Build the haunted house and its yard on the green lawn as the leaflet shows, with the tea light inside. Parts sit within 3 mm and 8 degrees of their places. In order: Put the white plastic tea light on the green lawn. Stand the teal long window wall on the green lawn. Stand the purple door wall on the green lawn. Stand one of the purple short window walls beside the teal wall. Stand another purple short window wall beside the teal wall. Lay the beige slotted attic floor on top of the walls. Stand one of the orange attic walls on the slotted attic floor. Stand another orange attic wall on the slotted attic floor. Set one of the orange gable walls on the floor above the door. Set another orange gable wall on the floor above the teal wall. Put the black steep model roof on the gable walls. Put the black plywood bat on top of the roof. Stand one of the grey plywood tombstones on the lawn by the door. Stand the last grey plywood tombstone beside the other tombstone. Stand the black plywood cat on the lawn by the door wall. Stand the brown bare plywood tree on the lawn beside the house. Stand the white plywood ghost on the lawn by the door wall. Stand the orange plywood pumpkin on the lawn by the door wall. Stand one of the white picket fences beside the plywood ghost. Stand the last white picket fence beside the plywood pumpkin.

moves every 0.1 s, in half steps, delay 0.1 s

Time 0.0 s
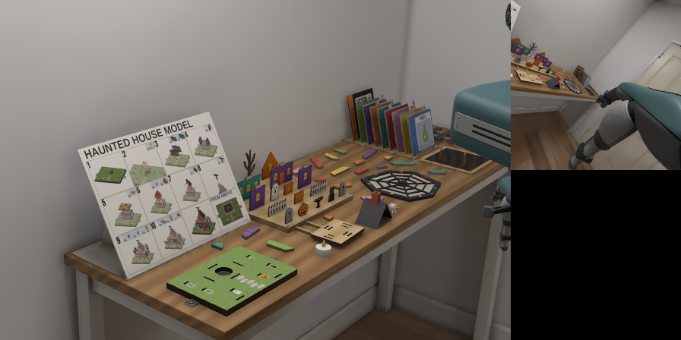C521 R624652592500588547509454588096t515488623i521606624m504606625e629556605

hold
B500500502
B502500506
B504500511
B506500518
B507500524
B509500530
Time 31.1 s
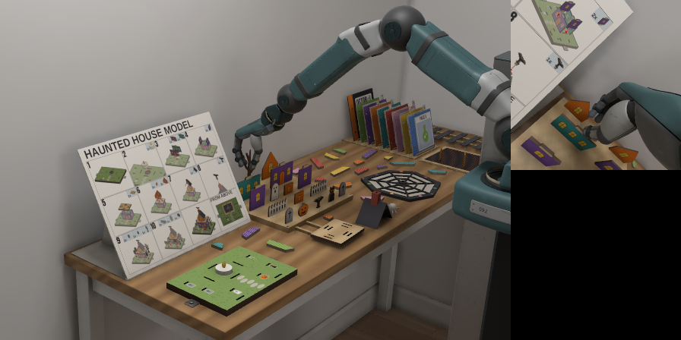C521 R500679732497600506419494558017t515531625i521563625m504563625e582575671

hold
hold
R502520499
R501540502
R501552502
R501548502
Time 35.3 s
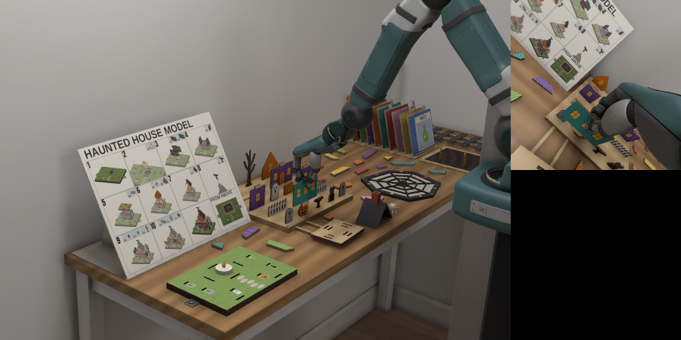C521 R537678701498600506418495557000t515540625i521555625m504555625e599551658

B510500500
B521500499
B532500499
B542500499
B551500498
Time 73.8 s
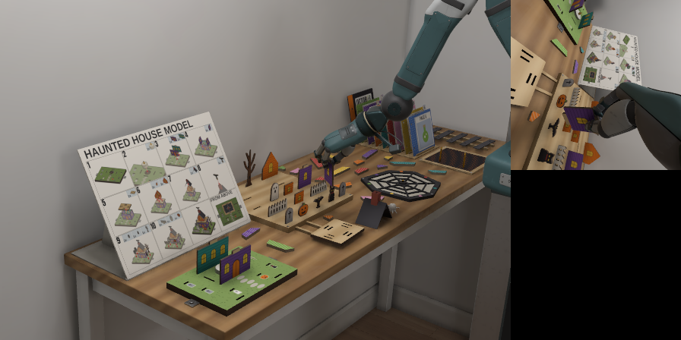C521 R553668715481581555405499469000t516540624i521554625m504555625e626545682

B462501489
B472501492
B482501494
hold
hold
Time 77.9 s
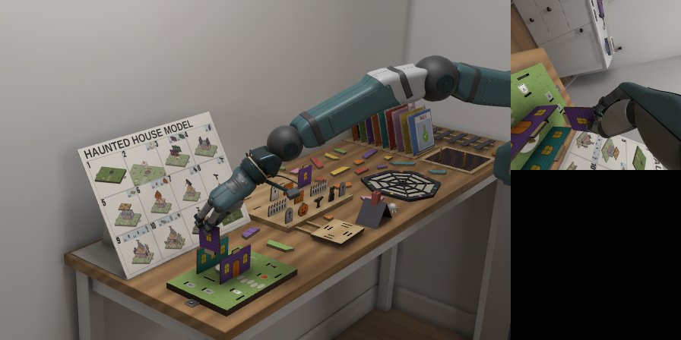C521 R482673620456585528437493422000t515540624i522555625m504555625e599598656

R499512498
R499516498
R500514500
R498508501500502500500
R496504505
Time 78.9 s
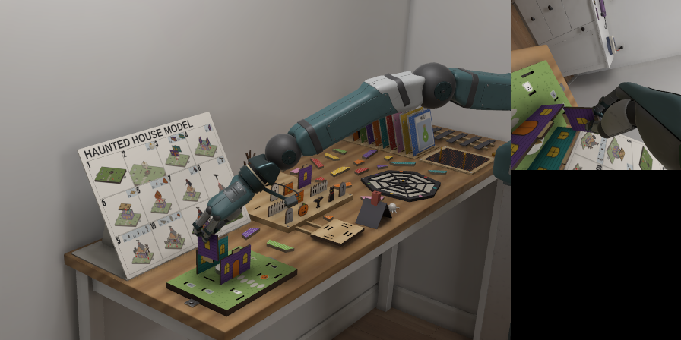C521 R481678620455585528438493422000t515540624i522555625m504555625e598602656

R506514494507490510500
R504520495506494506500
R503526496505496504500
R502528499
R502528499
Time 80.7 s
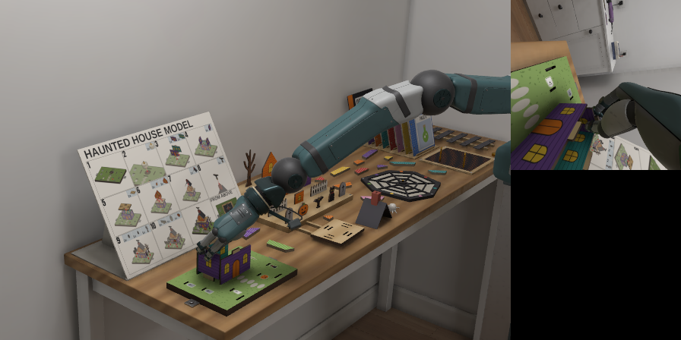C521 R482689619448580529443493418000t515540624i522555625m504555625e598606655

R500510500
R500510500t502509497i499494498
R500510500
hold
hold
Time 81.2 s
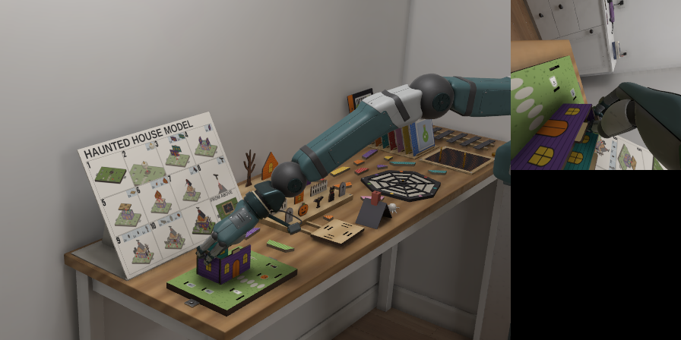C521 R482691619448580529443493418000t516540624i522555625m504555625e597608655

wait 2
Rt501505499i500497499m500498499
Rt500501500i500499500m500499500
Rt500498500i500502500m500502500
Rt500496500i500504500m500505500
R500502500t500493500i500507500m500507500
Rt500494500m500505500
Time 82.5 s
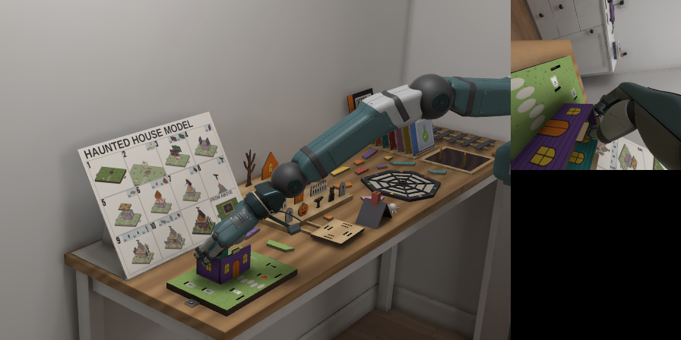C521 R482690619448580529443493418015t515532625i521562626m504561625e597608655

R500448500
R500456500
R500468500
R500482500
R500494500
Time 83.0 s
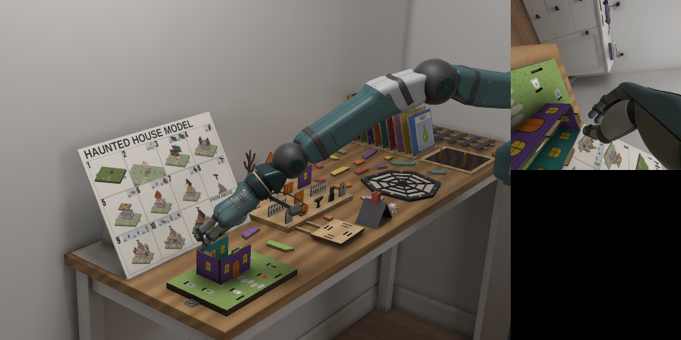C521 R482679619448580529443493418015t515532625i521562626m504561625e599600656

hold
hold
hold
hold
hold
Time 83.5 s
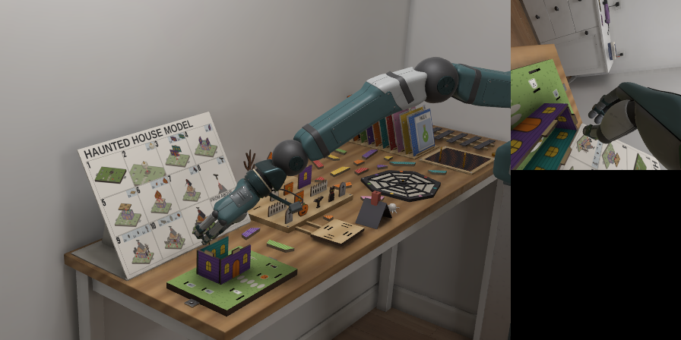C521 R482679619448580529443493418015t515532625i521562626m504561625e599599656

hold
hold
hold
R513500520500502500500
R529500541500504500500
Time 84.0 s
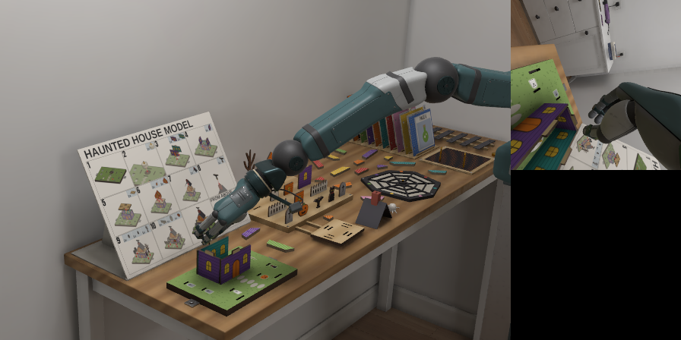C521 R482679619448580529443493418015t515532625i521562626m504561625e599599656

R547498561500506500500
R557498576502508499500
R562500582501508497500
R563500584501510497500
R562500587501510497500
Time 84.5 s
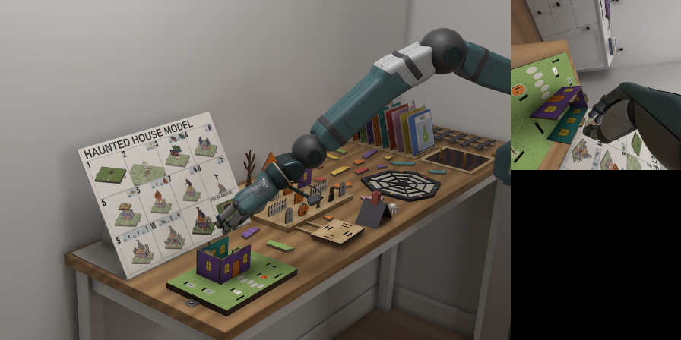C521 R494679634450580532439493421015t515532625i521562626m504561625e603583662

R561500588501510497500
R561500588501510497500
R561500588501512497500
R562500587501512497500
R561500588502512499500
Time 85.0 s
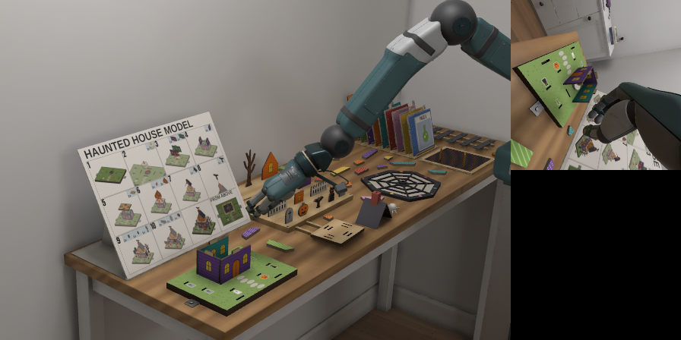C521 R510679656454581537432494427015t515532625i521562626m504561625e609569670

R561500588502512499500
R561500588501514497500
R562500587501514497500
R562500587501516497500
R561500588501516497500
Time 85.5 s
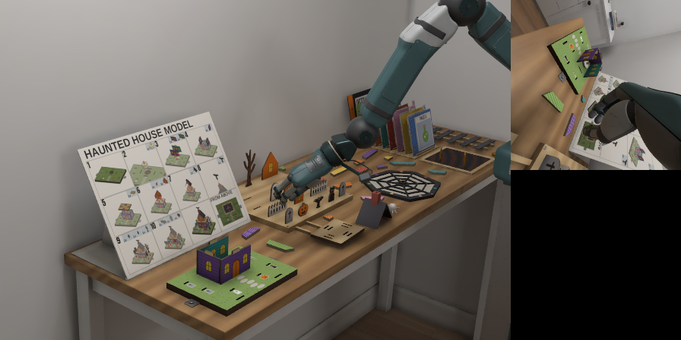C521 R527679677459581542424495436015t515532625i521562626m504561625e615561679

R562500589501516497500
R561500588501516497500
R560500586502518499500
R550500573502516499500
R540500558501512497500
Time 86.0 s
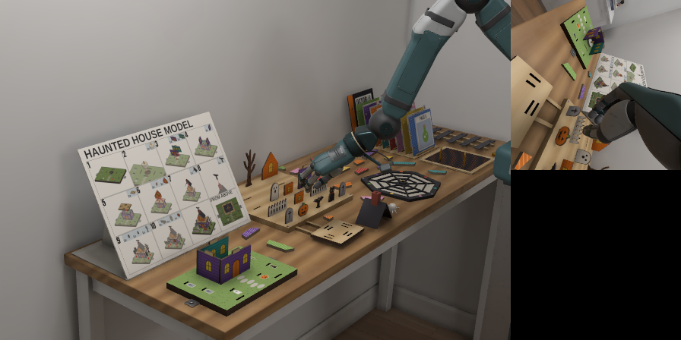C521 R543679699467581548415497448015t515532625i521562626m504561625e621555688

R526500540501508497500
R516500525500506500500
R508500514
hold
R501500502
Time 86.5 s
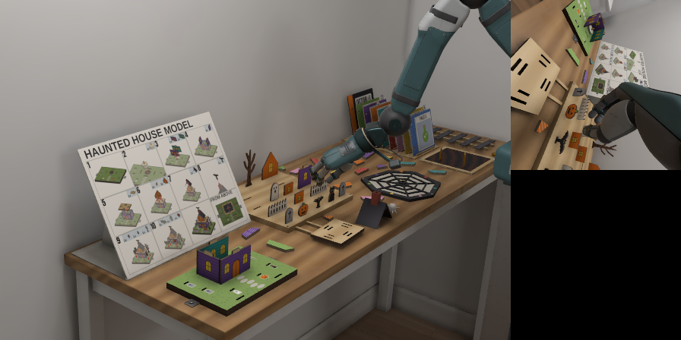C521 R549679708471581551411497454015t515532625i521562626m504561625e623553692

hold
hold
hold
hold
B501500501
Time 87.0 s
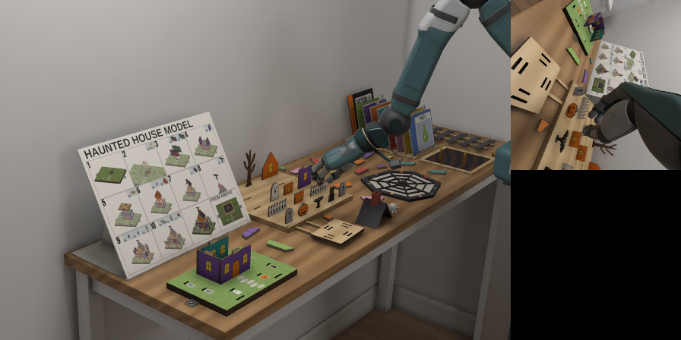C521 R549679708471581551411497454015t515532625i521562626m504561625e623553692

B507500506
B519500515
B533501525
B545501535
B555502542
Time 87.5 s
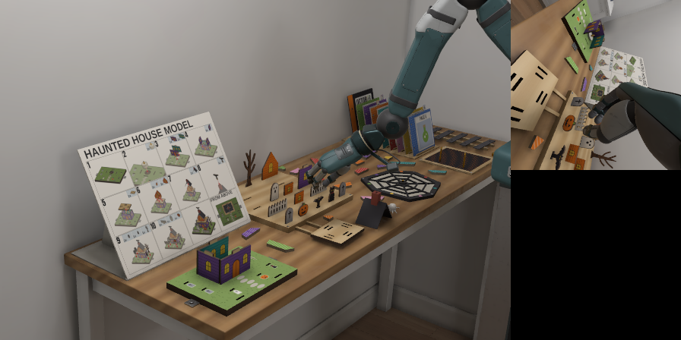C521 R545678698469581549413497451015t515532625i521562626m504561625e619553684

R500500500 B562503547
R499500498 B566503550
B566503549
B564503548
B558502544
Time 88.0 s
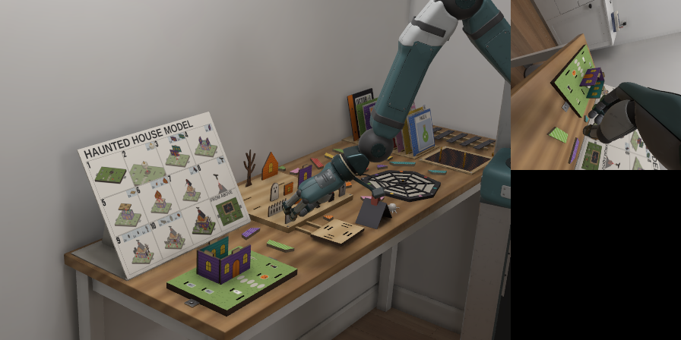C521 R529679648462581544422497437015t515532625i521562626m504561625e604553647

B549502536
B537501528
B524501519
R501498504500500500500 B511500506
B507500495
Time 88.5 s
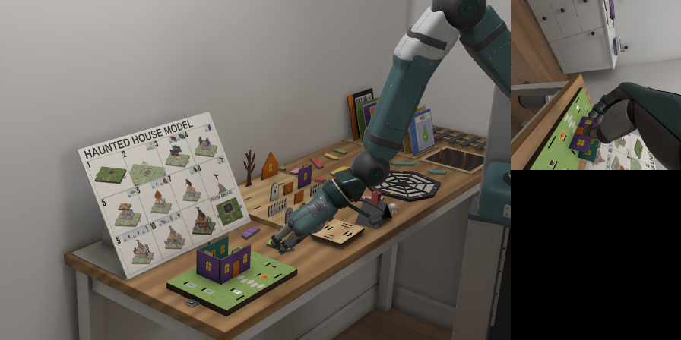C521 R523679610457581539431498428015t515532625i521562626m504561625e598553618

B513500481
B525500468
B536499454
R498502498 B545498442
B552497432
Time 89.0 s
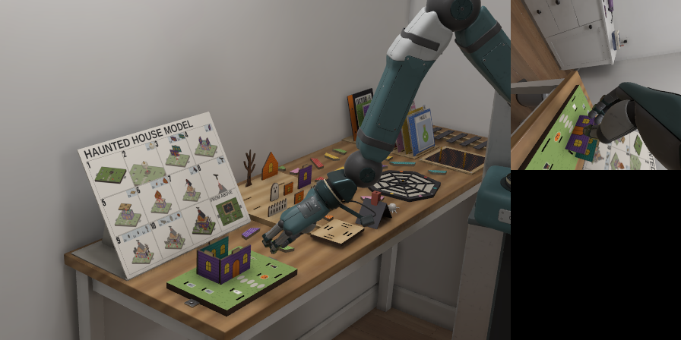C521 R517678611459581542426498433015t515532625i521562626m504561625e593553614

B557496427
R500502500 B561496422
B564496420
B564495420
B561496422
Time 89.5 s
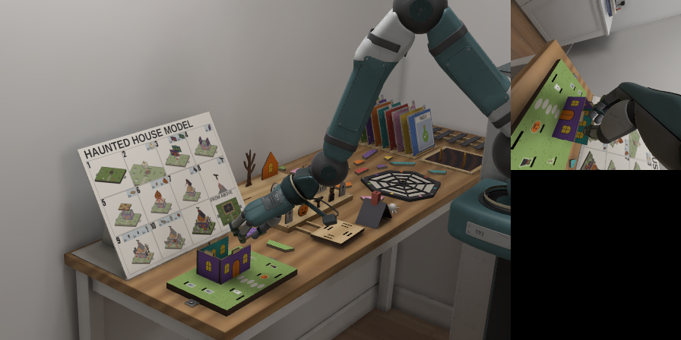C521 R501679623472581551411498455015t515532625i521562626m504561625e575554605

B556496428
B551497437
B543497445
R500498500 B535498458
B524499470
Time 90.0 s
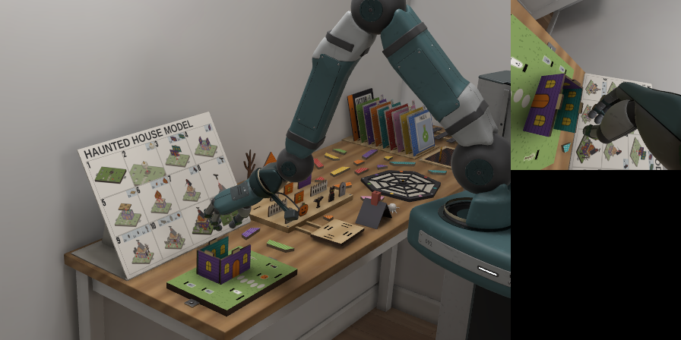C521 R489679637486581557402498478015t515532625i521562626m504561625e556554602

B513499485
R501500499
hold
hold
hold
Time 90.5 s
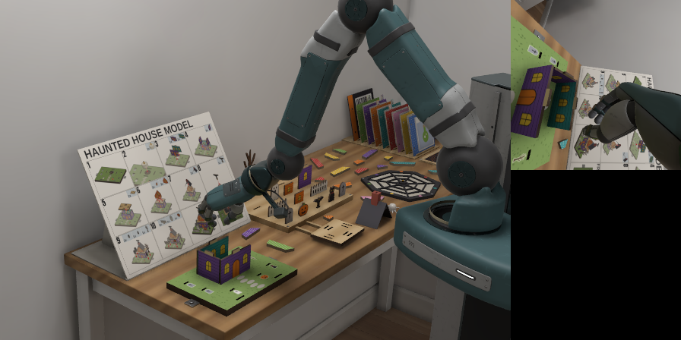C521 R487679640489581557401498484015t515532625i521562626m504561625e552553601

R509500522500506500500t500499500i500501500m500501500 B500500500
R521500548500512500500
R533500576500518500500m500501500
R540500591500522500500
R545500601500524500500
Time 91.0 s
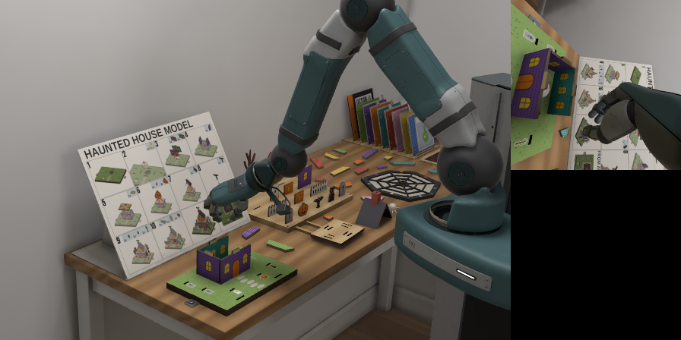C521 R490679648493581558400498491016t515531625i521563626m504562625e553554605

R545500604500524500500
R545500604501522499500
R546500605501522499500
R546500605500522500500
R546502605500522500500
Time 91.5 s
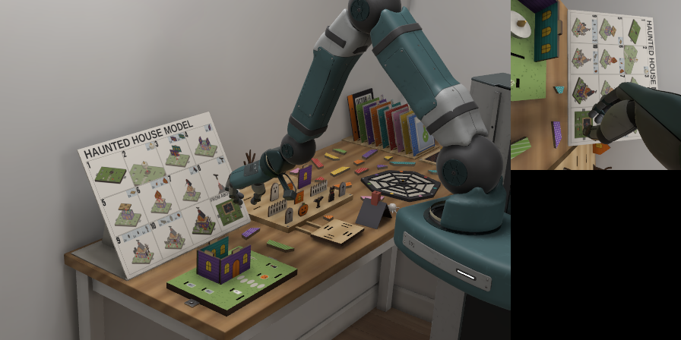C521 R502679674505581558401498511016t515531625i521563626m504563625e558556616

R546500605500520500500
R546500605501520499500
R548500604500518500500
R546500602501518501500
R546500602501518501500
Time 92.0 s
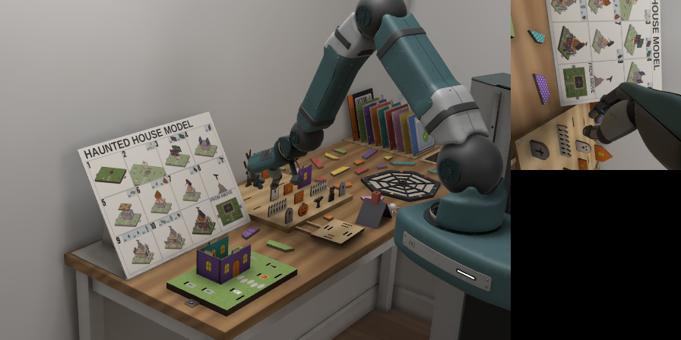C521 R513679700515582556404498529016t515531625i521563626m504563625e563561626

R546500602500516500500
R546500602500516500500
R546500602500516500500
R546500602500514500500
R546500602501514499500
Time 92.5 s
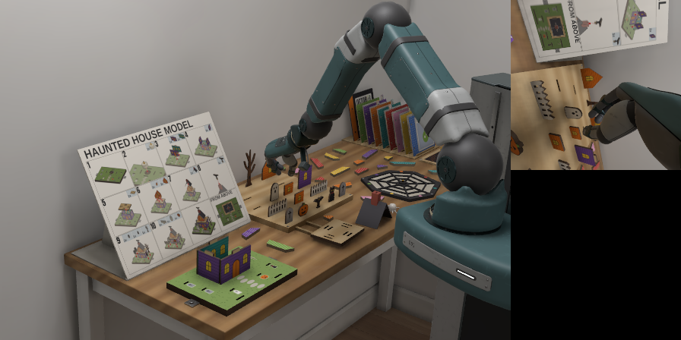C521 R525679726523582552410498543016t515531625i521563626m504563625e568569637

R546500602503514500500
R545502601501512501500
R545508598500512500500
R540520591500510500500
R527536559503506500500
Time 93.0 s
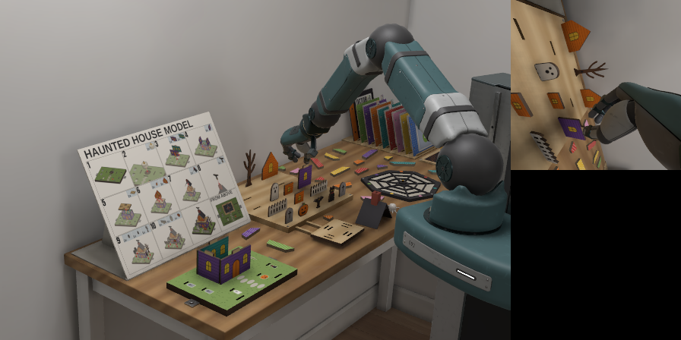C521 R537680752529582549416498553016t515531625i521563626m504563625e573583648

R512550525
R503544506
R500530500500500500500
hold
R499504499
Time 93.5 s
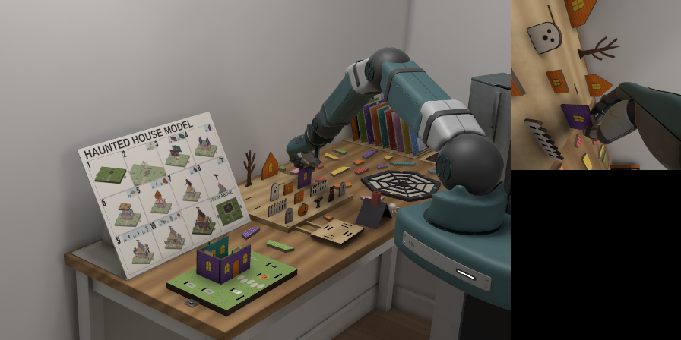C521 R541690760531582549417498556016t515531625i521563626m504563625e574595653

hold
hold
Rt500506500i500494500m500495500
hold
Rt500506500i500493500m500495500
Rt500506499i500493499m500495500
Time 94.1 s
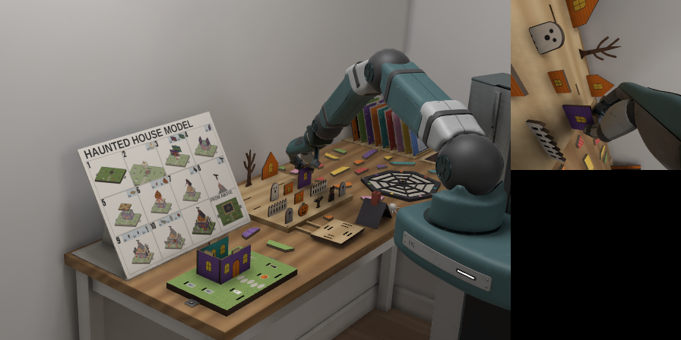C521 R541690760531582549417498556009t515535625i521559626m504559625e574595653

Rt500506499i500493499m500495500
Rt500502500i500497500m500495500
Rt500502499i500498499m500500499
Rt500507498i500496498m500500499
Rt501511496i500494497m500499499
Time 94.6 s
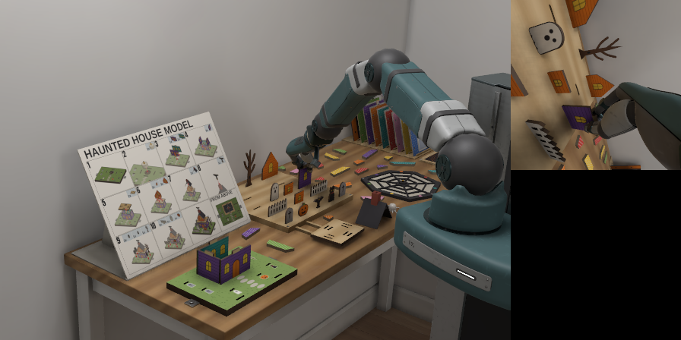C521 R540690760531582549417498556001t515537625i521554626m504554626e574595653

hold
Ri499493498m501497499
hold
R500496500i499492497
R500476500
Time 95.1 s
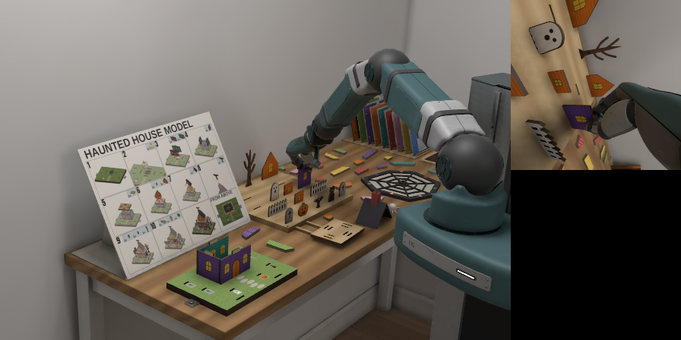C521 R541690760531582549417498556000t515539624i521554626m505554625e574595653

R498452493
R491442466500496500500
R481448433500494500500
R475468407500492500500
R472486396499490499500
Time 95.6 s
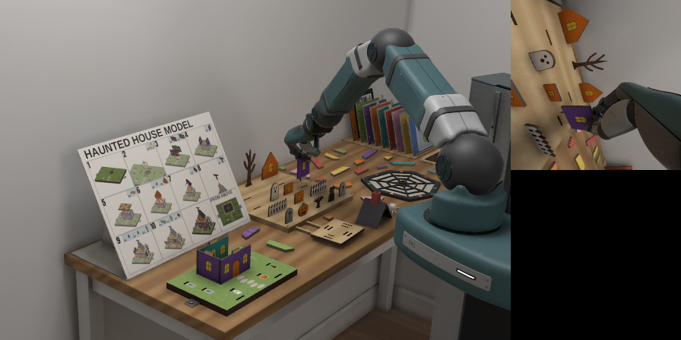C521 R538679751529581550416498553000t515539624i521553625m505554625e573583648

R470498392499488499500
R470500392499488499500
R470500392499488501500
R469500393499488501500
R469500390499486499500
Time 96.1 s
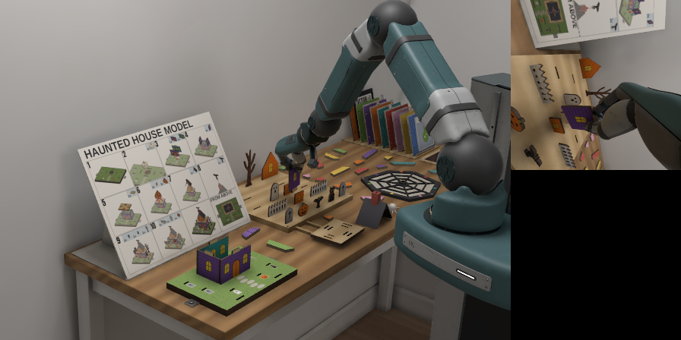C521 R530678724524581553410498544000t515539624i521553625m505554625e571567637

R470498392499486499500
R469498393499486499500
R468498392499484501500
R468500392500482500500
R469500390499482499500
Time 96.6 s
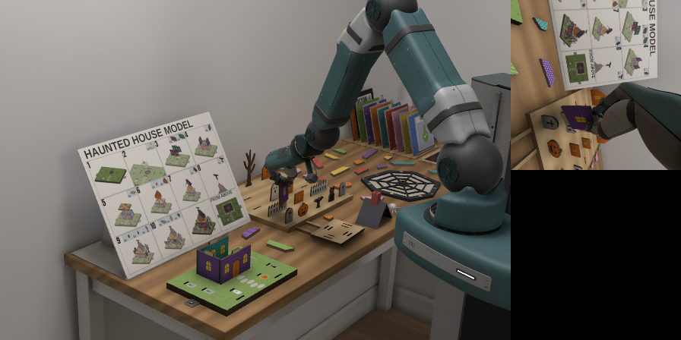C521 R522678696517582555405498532000t515539624i521553625m505554625e567558626

R469500390499482499500
R468498392499480501500
R468498392500480500500
R469498396499480499500
R474500409499482499500
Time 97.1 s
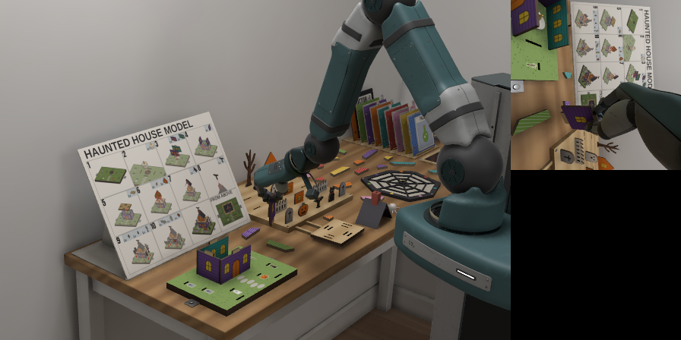C521 R515677669507581558401498515000t515539624i521553625m505554625e564552614

R478500430499486501500
R485500452500490500500
R489500471500494500500
R494500483
hold
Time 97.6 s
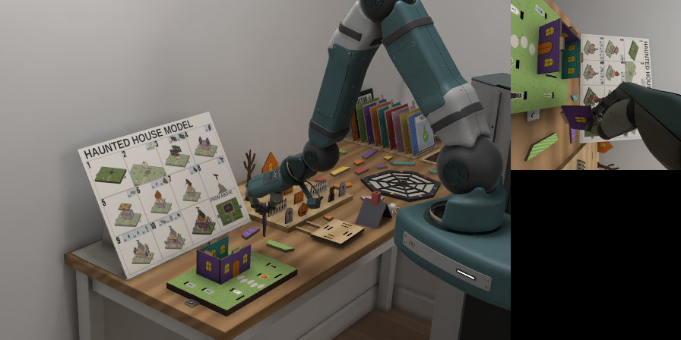C521 R511677655501582558400498505000t515539624i521553625m505554625e562550608

R499500499500500500500
hold
R500498500
R500490500
R500480500t502510497i499494498
R500480500
R500486500
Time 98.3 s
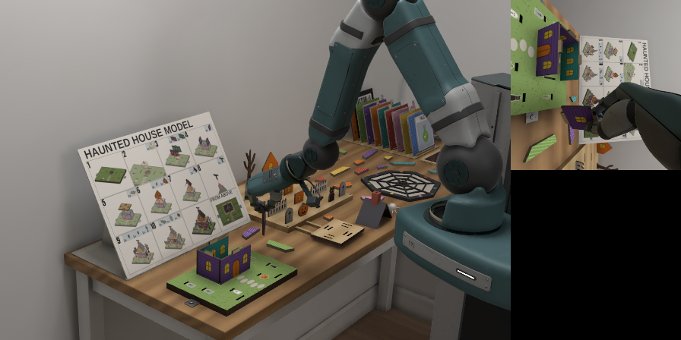C521 R510675655501582558400498505000t515539624i521553625m505554625e563548606

R500494500
hold
hold
hold
B497500503
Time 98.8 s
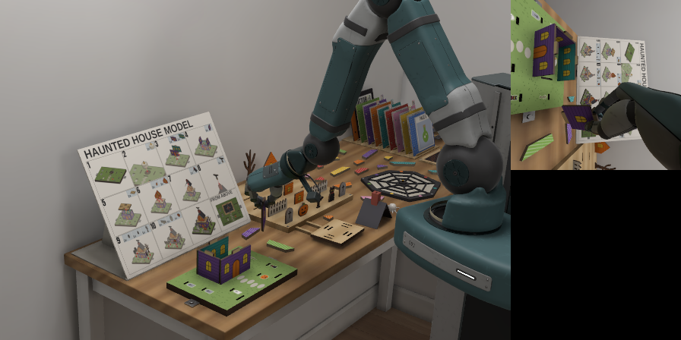C521 R510674655501582558400498505000t516539624i521554626m505554625e564547605

B489500511
B477500523
B465499535
R503498500 B454498546
B445497555
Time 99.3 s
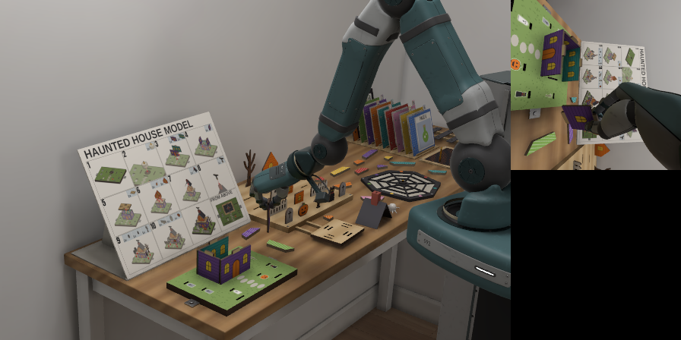C521 R514674653497582558400498497000t516539624i521554626m505554625e570547607

B438497560
R500500500 B433496564
B431496567
R499500498500500500500 B431496568
B435496564
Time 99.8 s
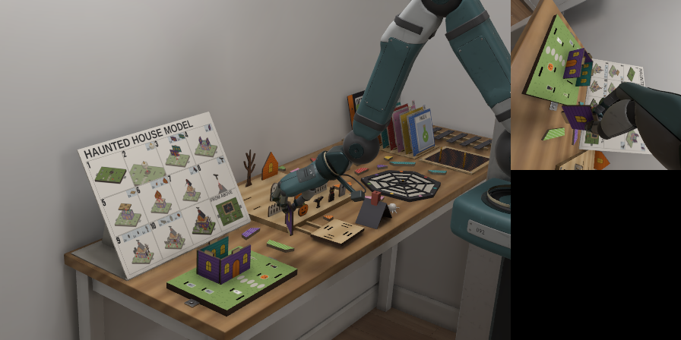C521 R526673650484582555403498475000t516539624i521554626m505554625e590547617

B440496560
B447497553
B455498543
B466498532
R497502499 B478499521
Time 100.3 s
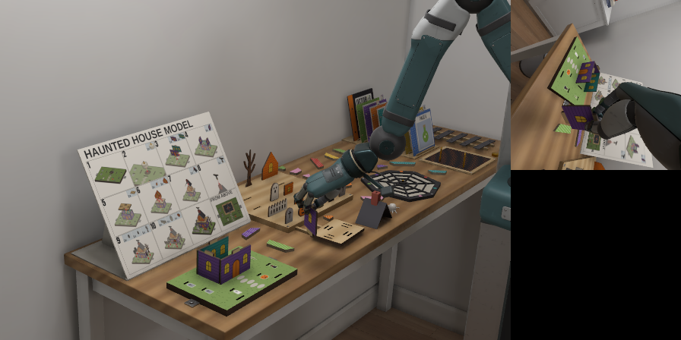C521 R537673650474582551410498457000t516539624i521554626m505554625e607547631

B490499508
R498500501 B493499498
R500500500 B485499494
B472500489
B460500483
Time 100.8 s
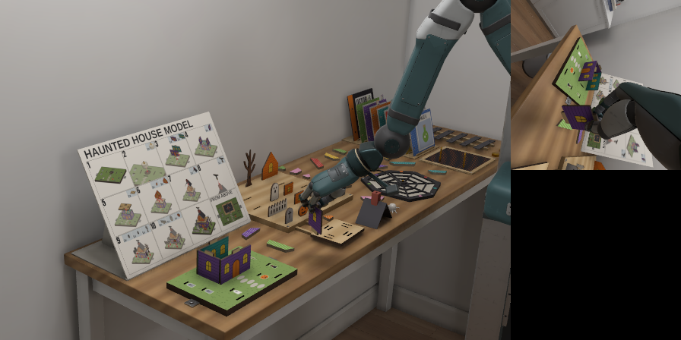C521 R540674654473582551411499455000t516539624i521554626m505554625e611547636

B451500478
R500500500 B442501476
B436501472
B432502472
B430502471
